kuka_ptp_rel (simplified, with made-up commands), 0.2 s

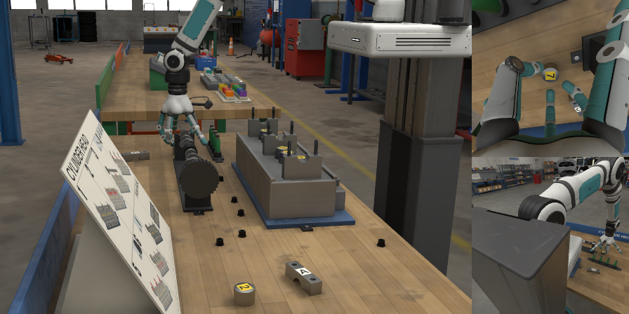R joints 21 68 82 0 31 -41, 606 -211 49, 0 0 -100, 94 35 0, 46, tips 0 -32 146, 112 -36 130, 18 25 146, -18 25 146, -113 -36 129. Torso joints 862. Base. Camera 710 1524 466, -16 -95 -26, -99 16 1

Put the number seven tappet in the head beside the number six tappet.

PTP_REL {A1 -0.04, A2 1.31, A3 -1.03, A4 -0.01, A5 -0.27, A6 0.04}
GRIP(41.3)
SET_thumb({thumb_x 0.0, thumb_y 3.2, thumb_z 0.3})
SET_middle({middle_x -2.1, middle_y -3.5, middle_z 0.1})
SET_ring({ring_x 2.2, ring_y -2.9, ring_z 0.4})
